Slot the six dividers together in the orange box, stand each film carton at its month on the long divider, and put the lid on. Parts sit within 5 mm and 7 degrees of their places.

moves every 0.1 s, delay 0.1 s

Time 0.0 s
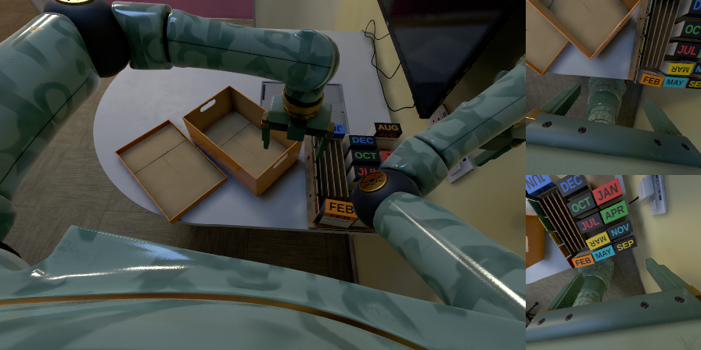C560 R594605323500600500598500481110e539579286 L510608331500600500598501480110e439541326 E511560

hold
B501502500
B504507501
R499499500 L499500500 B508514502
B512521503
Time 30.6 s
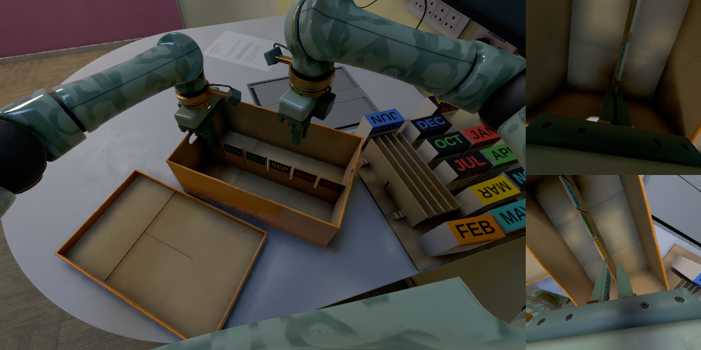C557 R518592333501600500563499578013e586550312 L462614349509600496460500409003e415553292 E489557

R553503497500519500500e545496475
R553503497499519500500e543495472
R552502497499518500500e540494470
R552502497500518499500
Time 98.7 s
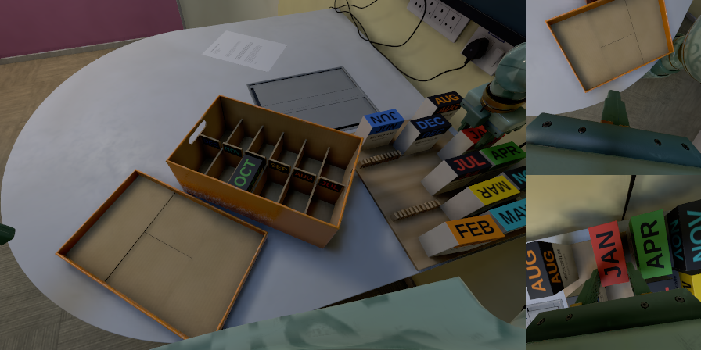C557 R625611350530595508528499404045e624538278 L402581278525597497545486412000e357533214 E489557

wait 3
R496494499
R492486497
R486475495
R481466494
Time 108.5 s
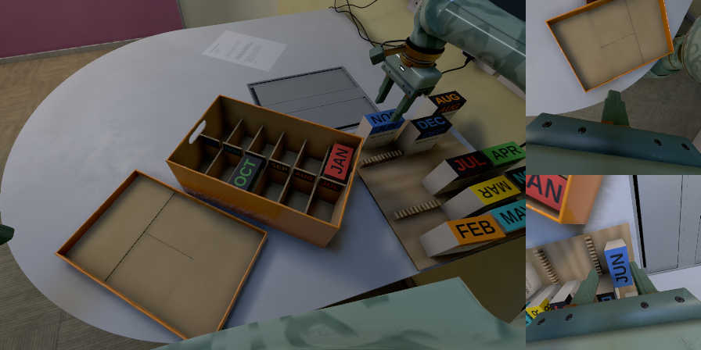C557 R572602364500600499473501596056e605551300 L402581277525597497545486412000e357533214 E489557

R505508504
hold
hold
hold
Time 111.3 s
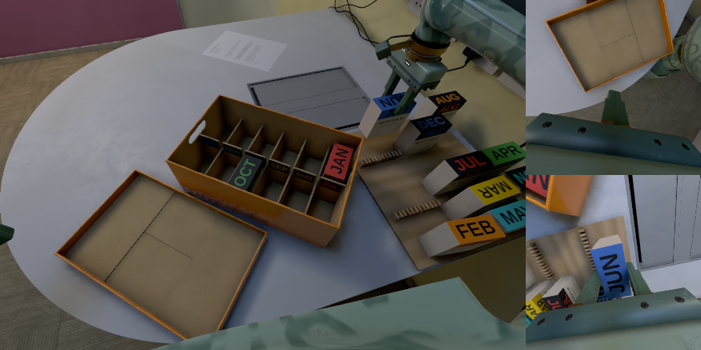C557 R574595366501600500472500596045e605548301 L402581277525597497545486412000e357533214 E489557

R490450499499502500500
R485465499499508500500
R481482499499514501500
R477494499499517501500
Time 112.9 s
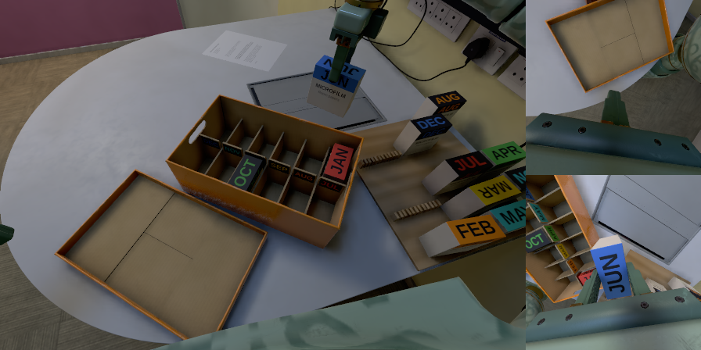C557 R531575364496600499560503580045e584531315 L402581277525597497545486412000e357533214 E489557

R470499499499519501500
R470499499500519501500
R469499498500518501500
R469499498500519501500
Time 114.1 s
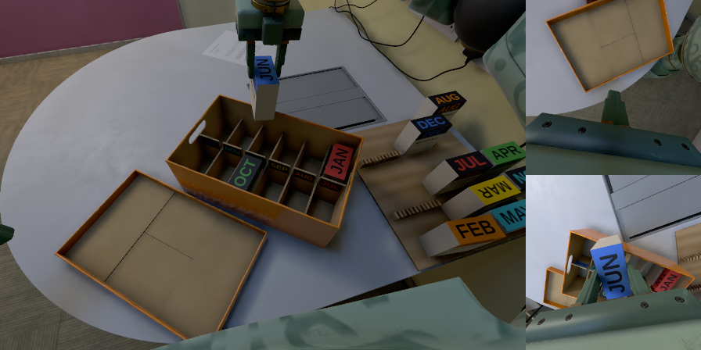C557 R492575363493600501599507509045e553524321 L402581277525597497545486412000e357533214 E489557

R470499498500519501500
R470499499500519501500
R470500499500519501500
R472499498500517501500
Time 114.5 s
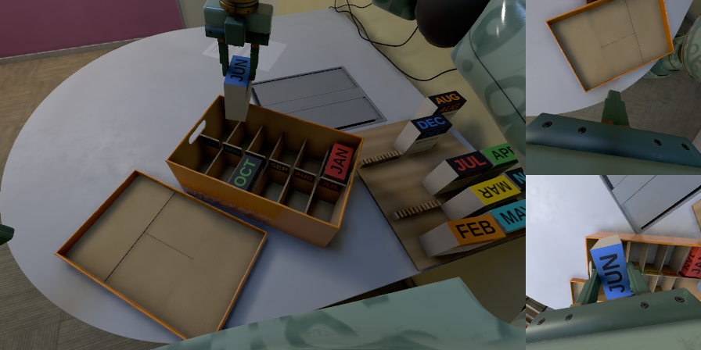C557 R479575363493600503598507480045e541523320 L402581277525597497545486412000e357533214 E489557

R476499498500514501500
R483499499500511501500
R489499500500507501500
R494499500500504500500
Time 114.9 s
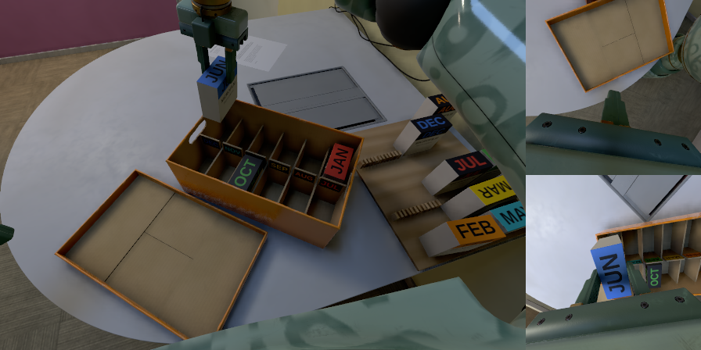C557 R470575362492600504592508461045e532523318 L402581277525597497545486412000e357533214 E489557

R498499499
hold
hold
hold
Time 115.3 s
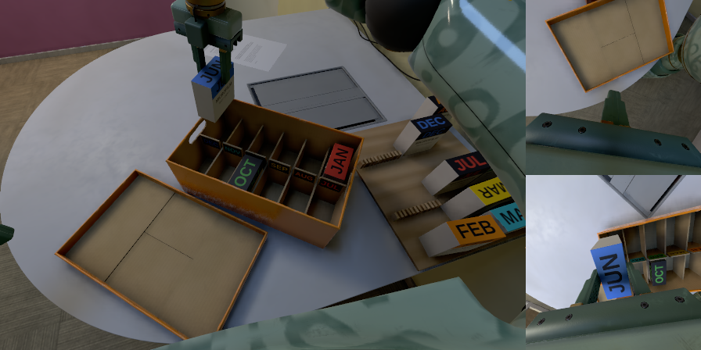C557 R469575362493600504591508459045e531523317 L402581277525597497545486412000e357533214 E489557

hold
R501505499
R502513499
R502524499
R502532500
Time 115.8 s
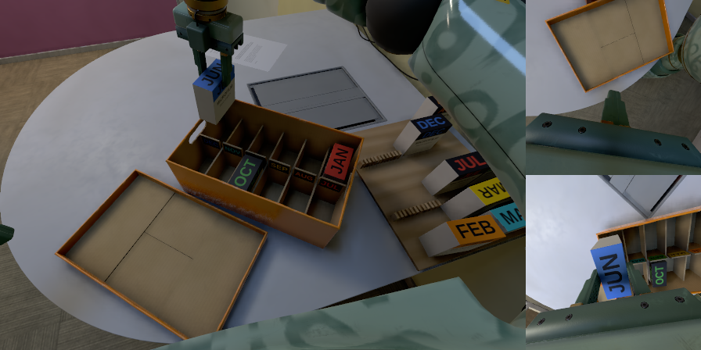C557 R469579362493600504591508459045e532526318 L402581277525597497545486412000e357533214 E489557

R501537500
R500539500
R500539499
R500537499
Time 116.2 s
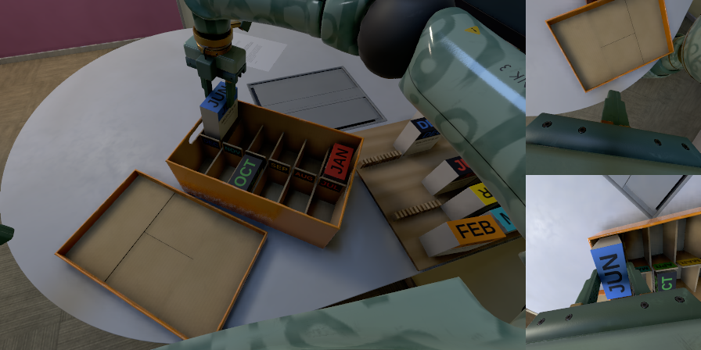C557 R469595362493600504591508459045e532535318 L402581277525597497545486412000e357533214 E489557

R501530499
R501523500
R500517500
R500512499
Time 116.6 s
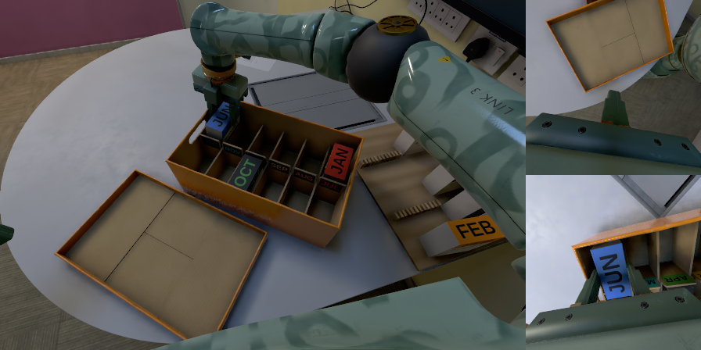C557 R469608362493600504591508459045e531542318 L402581277525597497545486412000e357533214 E489557

R500506499
R500502500500500500510
R500500499500500500504
R501499499
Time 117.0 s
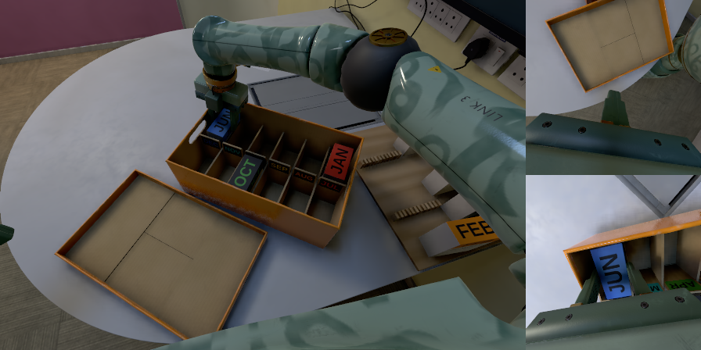C557 R469611362493600504591508459052e530543317 L402581277525597497545486412000e357533214 E489557

hold
hold
hold
R501492499
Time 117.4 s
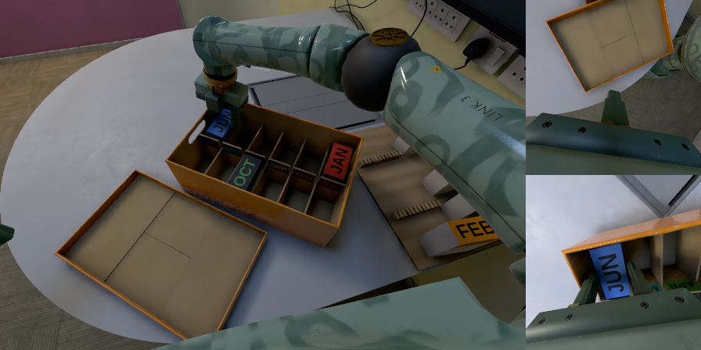C557 R469611362493600504591508459049e531543317 L402581277525597497545486412000e357533214 E489557

R502483499
R503473498
R504468497500500500507
R508463498
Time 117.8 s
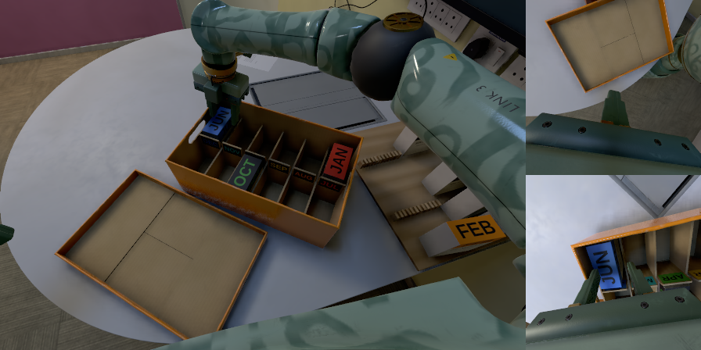C557 R470601362493600504591508459049e534537319 L402581277525597497545486412000e357533214 E489557

R515465496500502500500
R532478492499506499500
R548493489499509499500e552485505
R556500487498510499500
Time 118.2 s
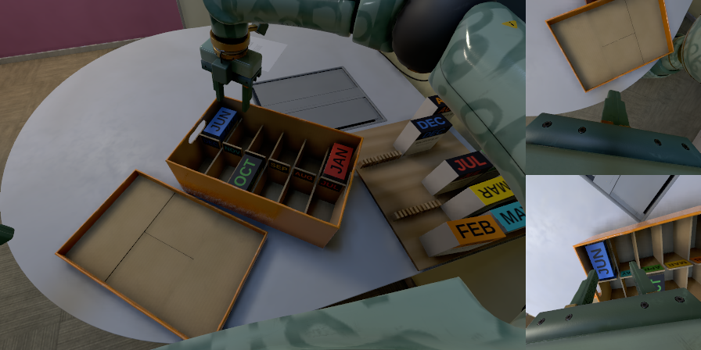C557 R483592359494600505588508453056e549530321 L402581277525597497545486412000e357533214 E489557

R557501486498511499500
R557502486498511499500
R557502487499510499500
R557502487498510499500
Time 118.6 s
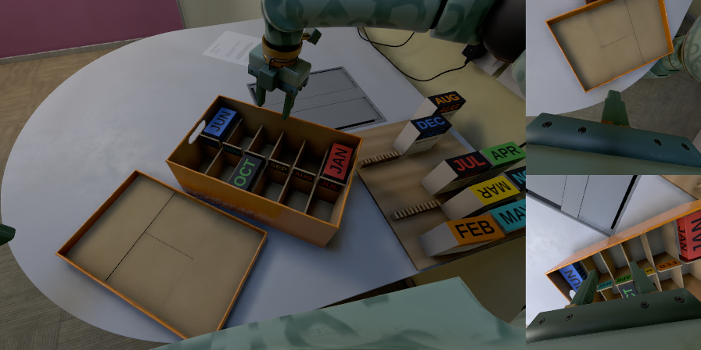C557 R506592354495600504580507440056e573527319 L402581277525597497545486412000e357533214 E489557

R557502487498511499500
R557502487498511499500
R557502486499510499500
R557502487499510498500
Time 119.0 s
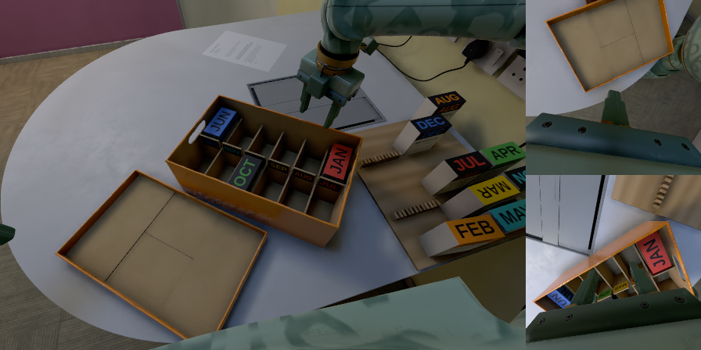C557 R530593348496600503570505429056e594526310 L402581277525597497545486412000e357533214 E489557

R557502487498511498500
R557502487498511499500
R557502487499510499500
R557502487499510499500
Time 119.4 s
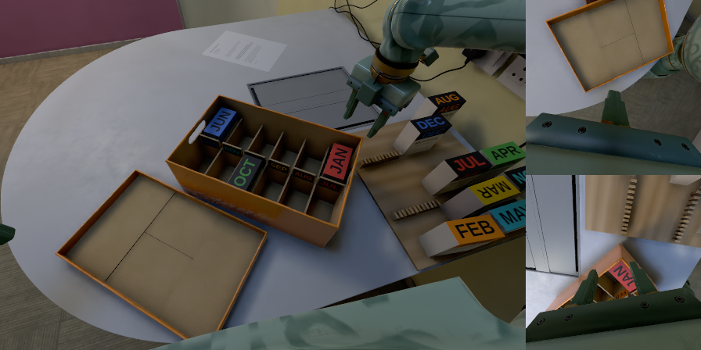C557 R553594343498600503558503419056e611528297 L402581278525597497545486412000e357533214 E489557

R557502487498511499500
R557502487498511499500
R557502487499510498500
R556502487499510498500
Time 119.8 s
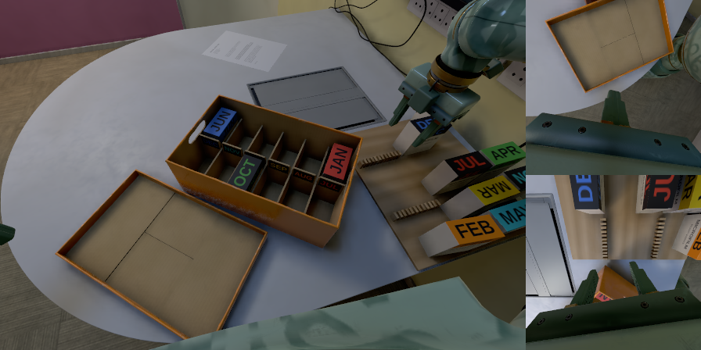C557 R574594338499600501547502412056e620530284 L402581278525597497545486412000e357533214 E489557

R556502487499510498500
R555504487499511499500
R552507488499512499500
R545515490499508499500
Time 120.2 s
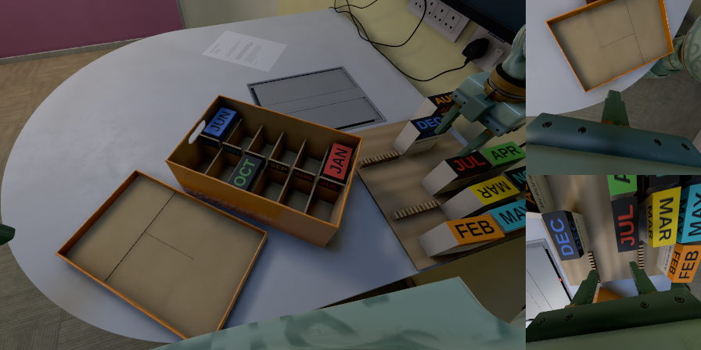C557 R600596332500600500530500405056e629534266 L402581278525597497545486412000e357533214 E489557

R537523492
R525522494
R514516496
R506508498
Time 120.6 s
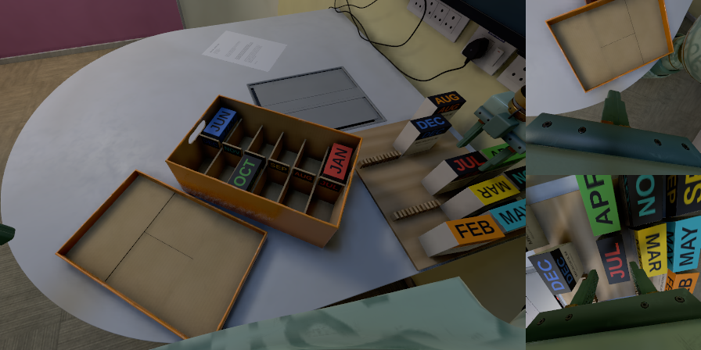C557 R611605329500600499528499404056e630536261 L402581278525597497545486412000e357533214 E489557

hold
R500500500
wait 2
R500505500
R500512500
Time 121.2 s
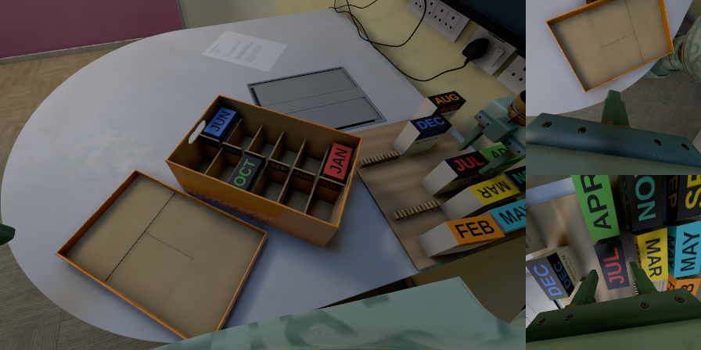C557 R612606329501600499528499404056e630536261 L402581278525597497545486412000e357533214 E489557

R500515500
R500513500
R500508499
hold
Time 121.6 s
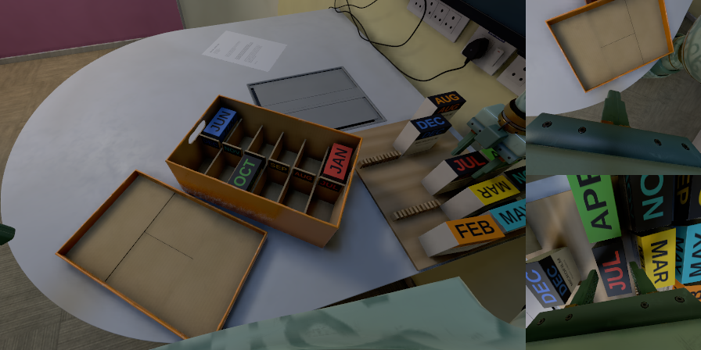C557 R612611329501600499528499404056e629536262 L402581278525597497545486412000e357533214 E489557

hold
hold
R500499500500500500486
hold
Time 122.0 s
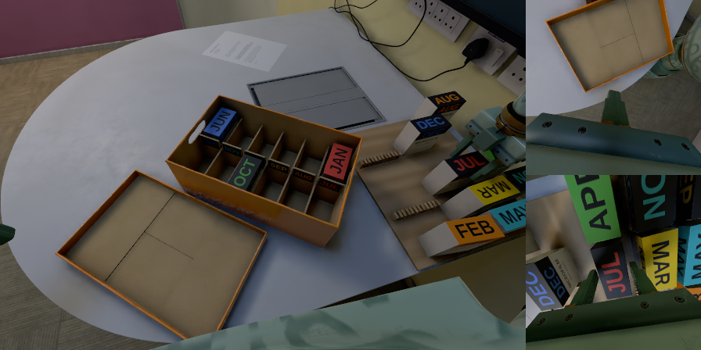C557 R612612329501600499528499404045e630536262 L402581278525597497545486412000e357533214 E489557

hold
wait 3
R500493500
R500485500
R500473499
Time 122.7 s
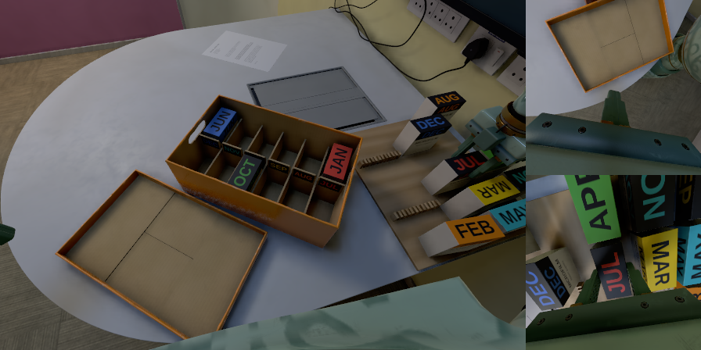C557 R612610329501600499528499404045e630536262 L402581277525597497545486412000e357533214 E489557

R500462499
R500453500e500500494
R500449500e500500497
R498447499e500498500
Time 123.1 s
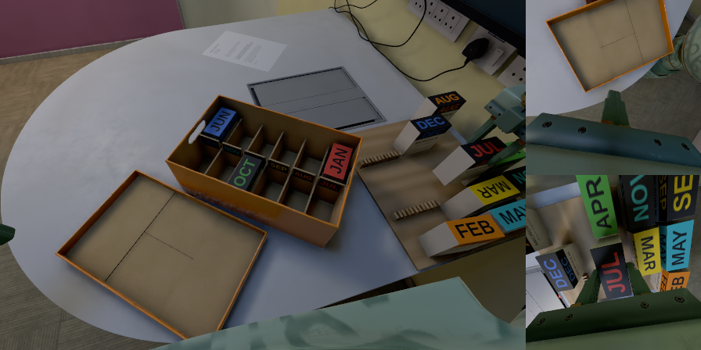C557 R612593329501600499528499404045e630535259 L402581277525597497545486412000e357533214 E489557

R492449497500499500500e499496504
R479463494500494499500
R465478490499489499500
R455490487498487499500
